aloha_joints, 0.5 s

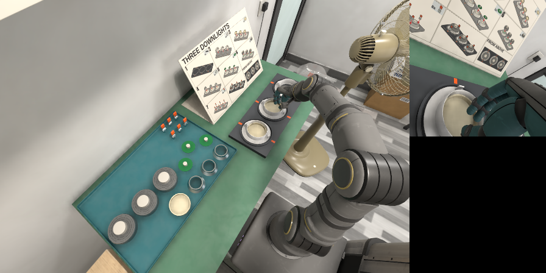R joints 75 7 13 106 21 34 -36, 319 -380 77, -1 0 -100, 77 -63 0, 14, tips 12 26 104, 20 52 106, 6 52 105. Torso joints 479. Base. Camera 234 185 688, 34 -38 -86, -80 -60 -5
[1.300, 0.127, 0.231, 1.847, 0.360, 0.599, -0.634, 0.17, 0.012, 0.026, 0.104, 0.020, 0.052, 0.106, 0.006, 0.052, 0.105, 0.479, 0.000, 0.000, 0.000]

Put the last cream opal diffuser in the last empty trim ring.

[1.254, -0.057, 0.246, 1.953, 0.388, 0.672, -0.621, 0.17, 0.012, 0.026, 0.104, 0.021, 0.052, 0.105, 0.006, 0.053, 0.105, 0.479, 0.000, 0.000, 0.000]
